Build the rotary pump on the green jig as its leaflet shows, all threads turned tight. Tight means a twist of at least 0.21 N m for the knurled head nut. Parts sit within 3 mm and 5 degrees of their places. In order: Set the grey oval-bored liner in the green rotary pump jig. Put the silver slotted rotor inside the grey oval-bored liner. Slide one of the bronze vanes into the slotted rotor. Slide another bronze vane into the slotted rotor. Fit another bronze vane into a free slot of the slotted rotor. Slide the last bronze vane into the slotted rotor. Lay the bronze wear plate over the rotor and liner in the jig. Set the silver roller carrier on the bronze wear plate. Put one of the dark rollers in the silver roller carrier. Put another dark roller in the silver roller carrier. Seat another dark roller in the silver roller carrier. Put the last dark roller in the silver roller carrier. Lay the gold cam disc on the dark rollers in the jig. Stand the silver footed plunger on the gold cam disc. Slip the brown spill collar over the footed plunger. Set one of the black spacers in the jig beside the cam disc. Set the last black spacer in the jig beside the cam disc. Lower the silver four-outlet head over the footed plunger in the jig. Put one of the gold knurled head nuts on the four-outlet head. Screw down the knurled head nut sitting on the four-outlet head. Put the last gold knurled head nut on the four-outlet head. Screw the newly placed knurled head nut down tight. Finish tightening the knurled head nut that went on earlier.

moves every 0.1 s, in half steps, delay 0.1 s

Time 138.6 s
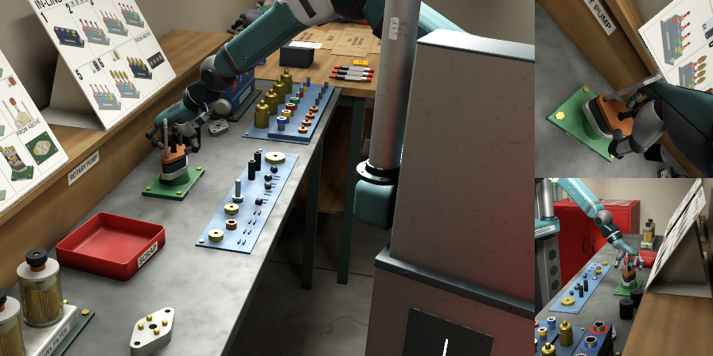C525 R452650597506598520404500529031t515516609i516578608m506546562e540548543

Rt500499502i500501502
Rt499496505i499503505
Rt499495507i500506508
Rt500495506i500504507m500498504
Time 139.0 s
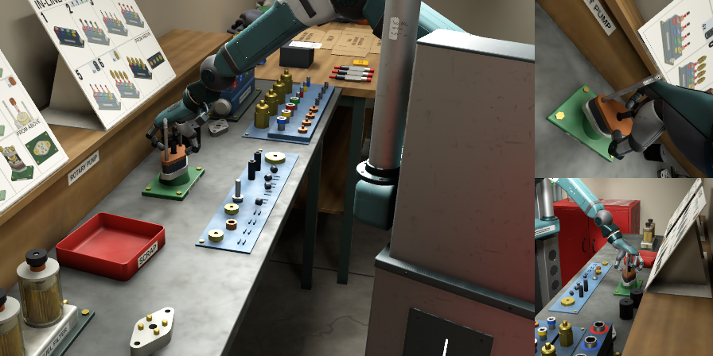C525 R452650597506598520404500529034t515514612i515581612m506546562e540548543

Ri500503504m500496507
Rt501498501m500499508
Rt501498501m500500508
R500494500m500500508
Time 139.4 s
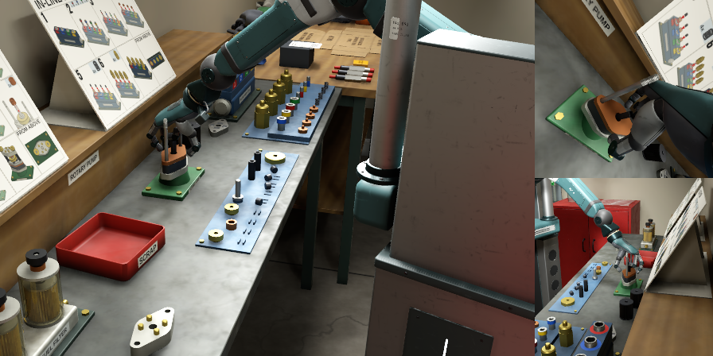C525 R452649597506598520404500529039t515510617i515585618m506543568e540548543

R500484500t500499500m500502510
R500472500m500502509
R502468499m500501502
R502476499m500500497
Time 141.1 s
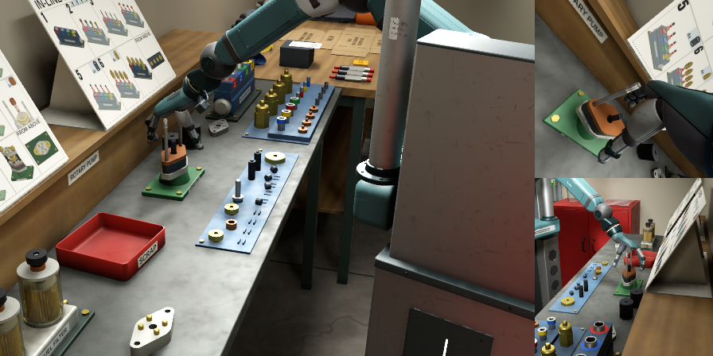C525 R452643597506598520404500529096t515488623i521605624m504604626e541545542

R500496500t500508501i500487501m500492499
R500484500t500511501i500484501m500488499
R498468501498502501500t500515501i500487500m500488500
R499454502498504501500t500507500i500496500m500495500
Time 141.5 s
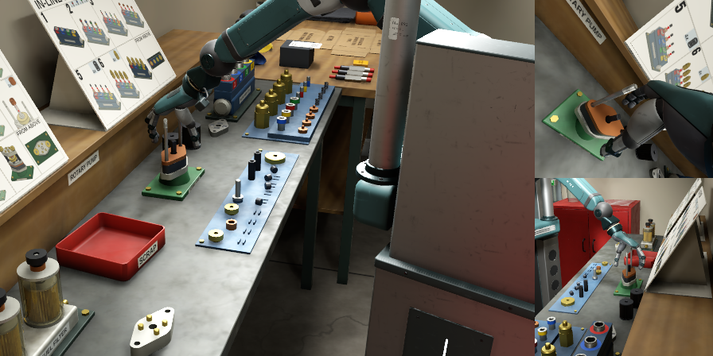C525 R452641597506598519404500529082t515497624i521592625m504596625e542544542

R495446505496504501500t500505500i500498500m500495500
R494448508496506501500i500498500m500499500
R494454508496506501500t500509500i500493500m500497500
R495464505496506501500t500501500i500499500m500499500
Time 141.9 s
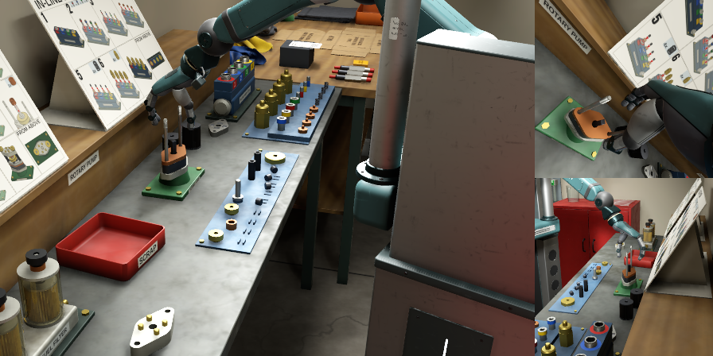C525 R451630598506598517405500532070t515504624i521588625m504591625e544541541

R497474503m500497500
R499486502i500503500
hold
hold
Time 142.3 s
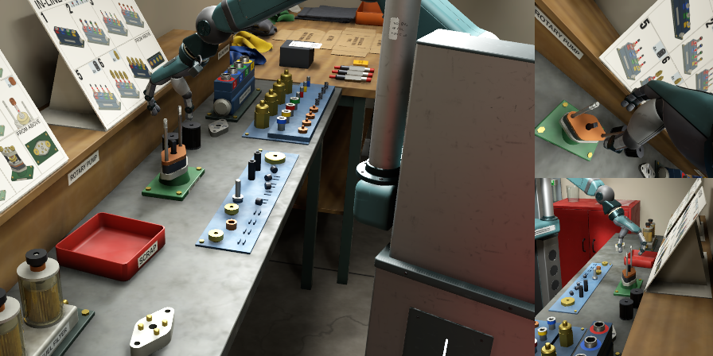C525 R450626599506599515406500534068t515506624i521587625m504589625e544540540

hold
B503500501
B508500503
B516500505
B524500508
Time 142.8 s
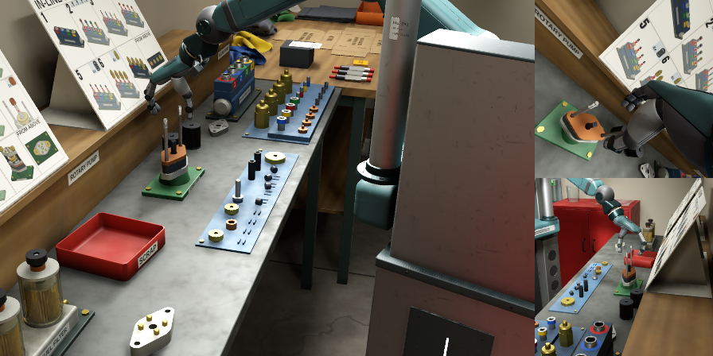C525 R450626599506599515406500534068t515505624i521588625m504588625e545540541

B532500510
B540500513
B546501515
B552501517
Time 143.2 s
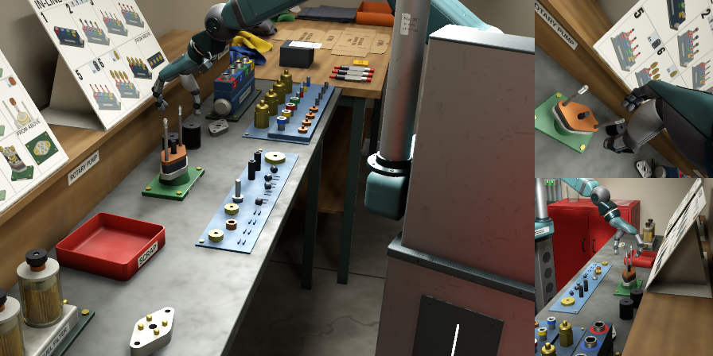C525 R454626607506599516405500532068t515505624i521588625m504588625e550540551

B557501517
B562501518
B566501520
R499500498 B570501521
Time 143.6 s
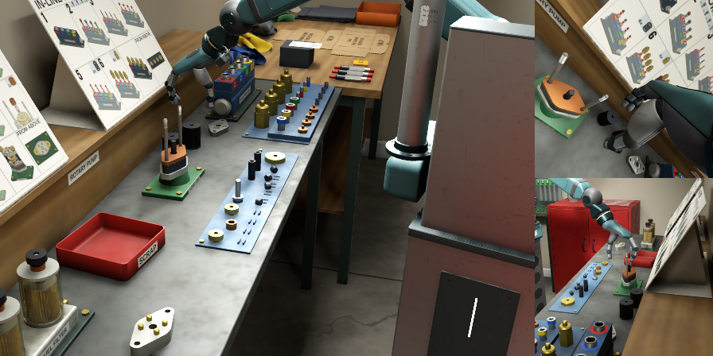C525 R460626619505599516404500527068t515505624i521588625m504588625e559540569

B571501522
R499500498 B573502523
B574502523
B574502521
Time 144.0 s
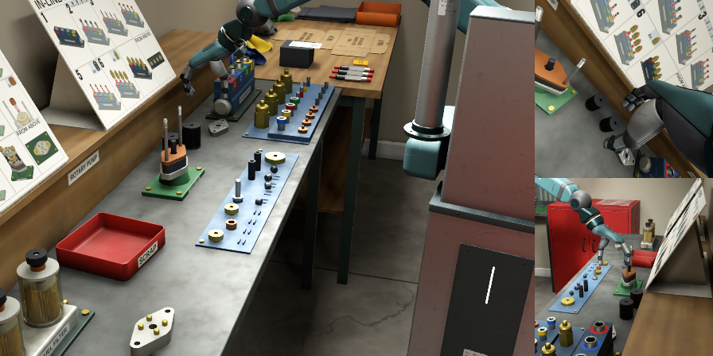C525 R467626636504599516402500520068t515505624i521588625m504588625e569540592

B573501520
B570501520
B568501521
B564502521
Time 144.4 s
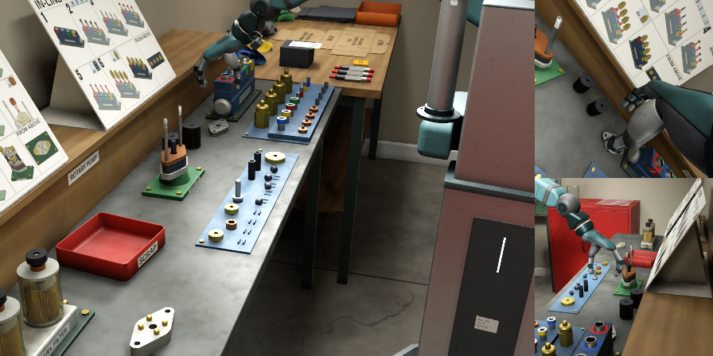C525 R474626655503599516401500514068t515505624i521588625m504588625e578540617

B559501519
R500500500 B554501515
B549501513
B542501513
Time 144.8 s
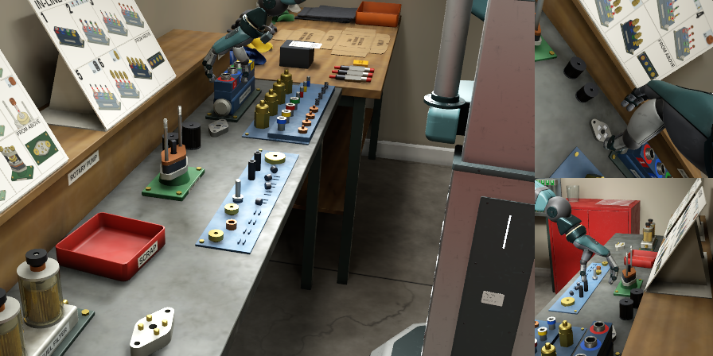C525 R478626669502599516400500509068t515505624i521588625m504588625e584540638

B535501510
B528501508
B521500505
B512500502
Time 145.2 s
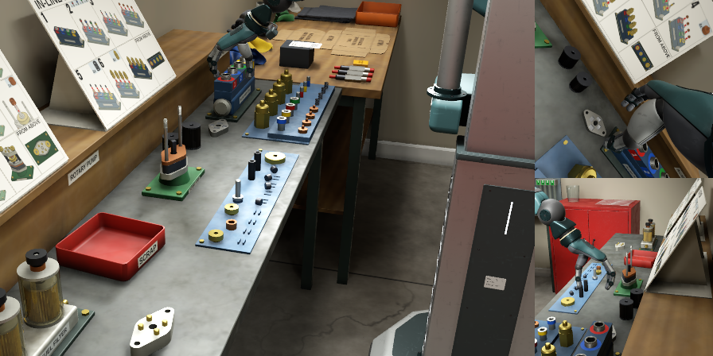C525 R480626678501599516400500505068t515505624i521588625m504588625e587540650

hold
hold
hold
hold
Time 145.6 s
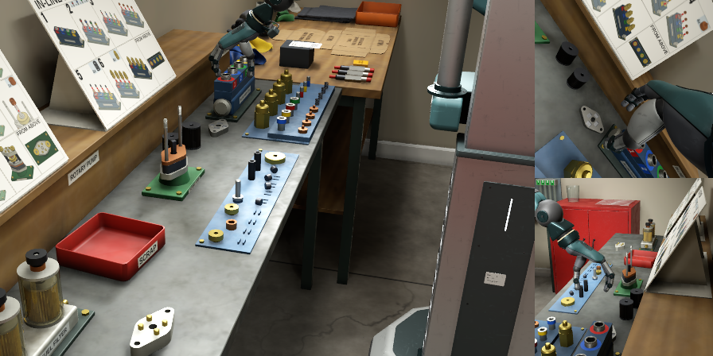C525 R481626681501599516400500505068t515505624i521588625m504588625e588540653

R501502502
R494516502498504501500
R487534504494508502500
R479556508490514501500
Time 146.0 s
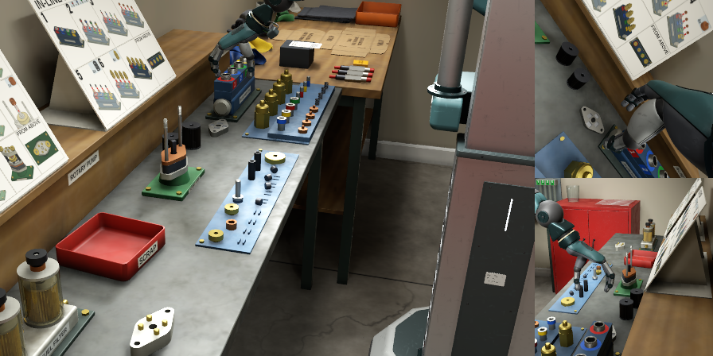C525 R480627681501599516400500506068t515505624i521588625m504588625e588541653

R474574510486518502500
R470586511487520504500
R470590513487520504500
R476584511488518503500
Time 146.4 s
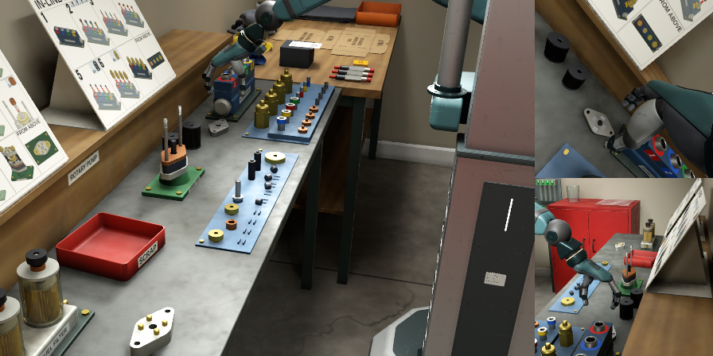C525 R475642682502600507402500518068t515505624i521588625m504588625e581553655

R484572509490514503500
R491554505495508504500
R495536504
R498518501
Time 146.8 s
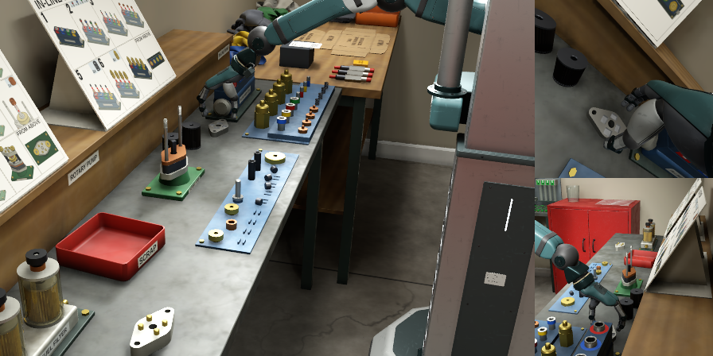C525 R471656683501600500404501527068t515505624i521588625m504588625e576567657

R502508499500500500500
hold
hold
R500506500
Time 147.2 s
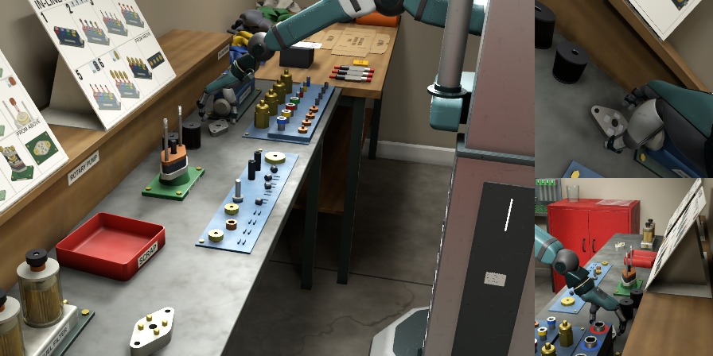C525 R471660684500600500404500528068t515505624i521588625m504588625e576569658

R500516500
R500522500
R500520500
R500516500
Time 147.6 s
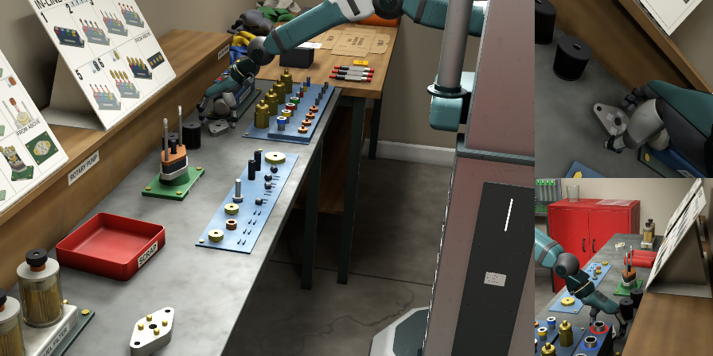C525 R471663684500600500404500528068t515505624i521588625m504588625e575570658

R500512500
hold
hold
hold
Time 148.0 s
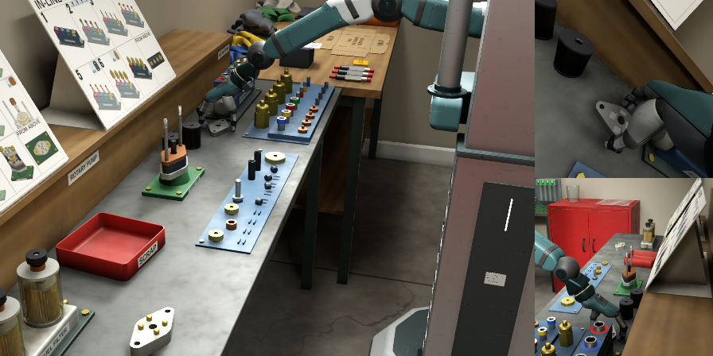C525 R470665684500600500404500528068t515505624i521588625m504588625e575573658

Rt500512500i500488500m500488500
hold
Rt500511500i500488500m500488500
Rt500498500i500499500m500499500
Rt500510499i500494499m500498499
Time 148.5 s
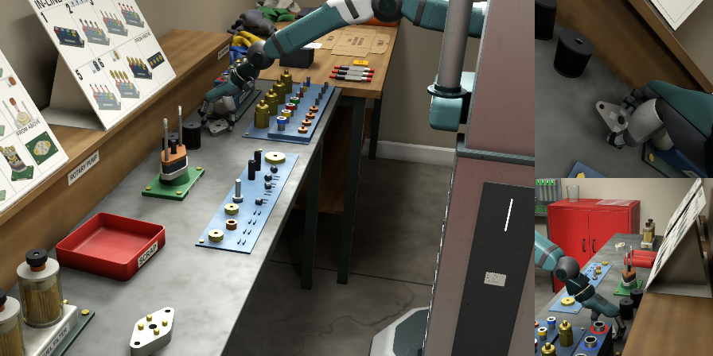C525 R470665684500600500404500528050t515513625i521578626m504578626e575572658

Rt501522496i500487497m500494498
Rt502531493i500481496m500491497
hold
Rt502531493i499479496m501488498
hold
R500498500
R500494500
R500484500
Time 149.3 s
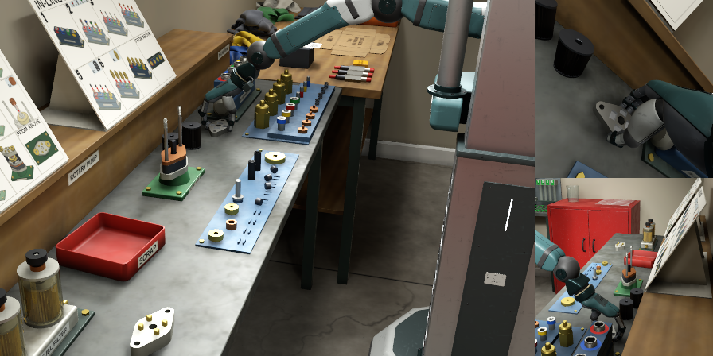C525 R470665684500600500404500528048t515515624i522577625m504577625e575573658

R500470500
R502448499t503530493i499481496m500490497
R504428499
R507414496t503529493
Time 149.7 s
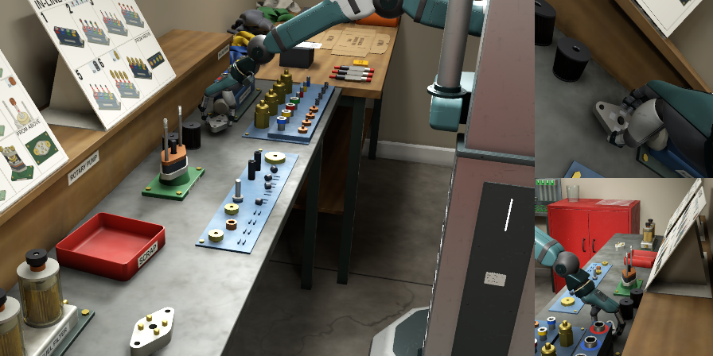C525 R471660684500600500404500528048t515514625i522577625m504577626e576569658

R512404490
R521400486
R530402481500498500500
R537408475
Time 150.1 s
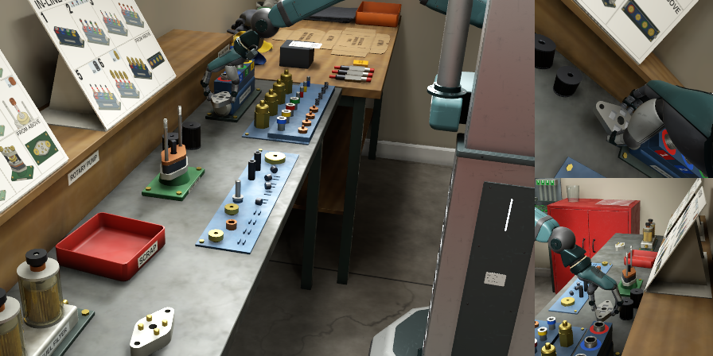C525 R473641682500600500404500528048t516514624i522577625m504577625e581554656

R541414470499498498500
R541424470499496498500t502528494i499482496
R536438473
R529452479
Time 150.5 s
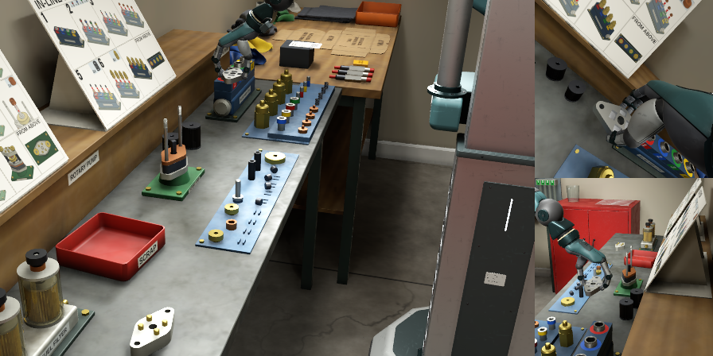C525 R480626677500600499404500526048t516514624i522577625m504577625e589538652

R523464485
R514476490
hold
hold
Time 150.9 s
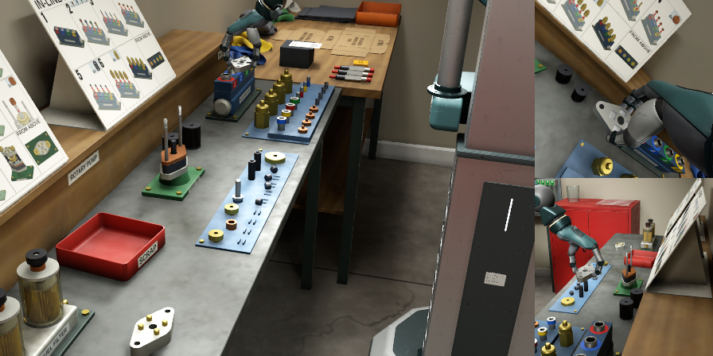C525 R486616673500600499403500525048t516514625i521577625m504577625e595531650

hold
R502496499
R501496498500498500500
B495500499
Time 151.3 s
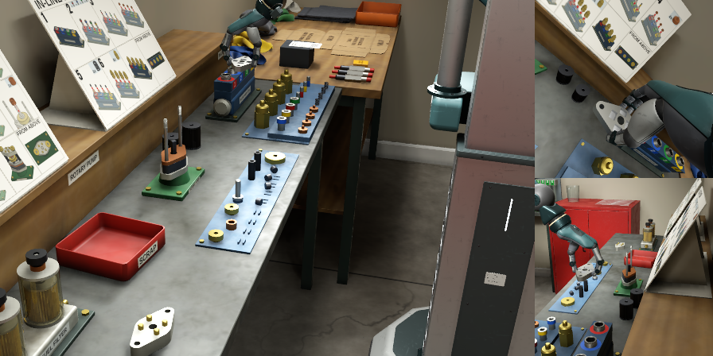C525 R486616673500600499403500525048t516514625i521577625m504577625e595531650

B486500498
B475500497
B466500496
B457500495
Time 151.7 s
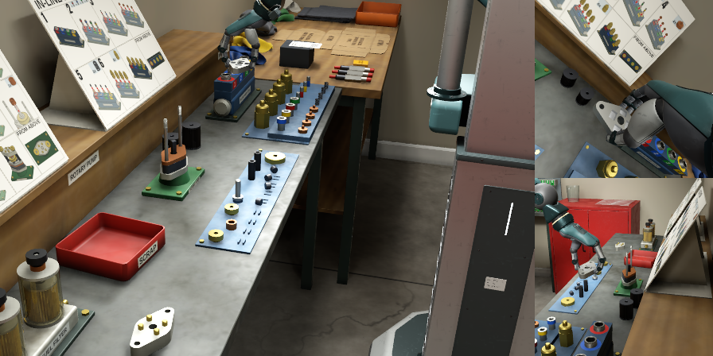C525 R485616669500600499403501525048t516514625i521577625m504577625e594531645

R500496500500500500500 B449500494
B442500493
B437501492
R502498499 B433501491
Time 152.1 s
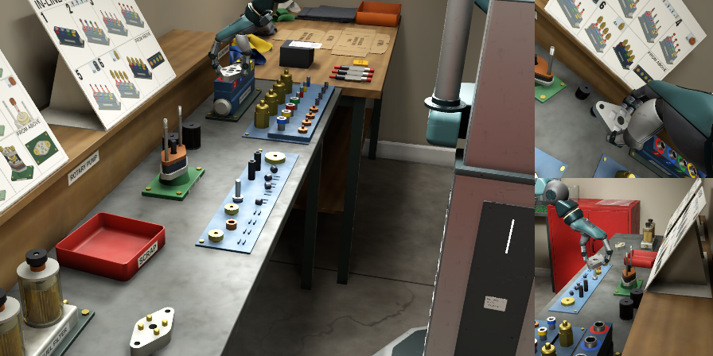C525 R479616648500600499404501527048t516514625i521577625m504577625e588531626

B431501493
B430500494
B430500493
B432501492
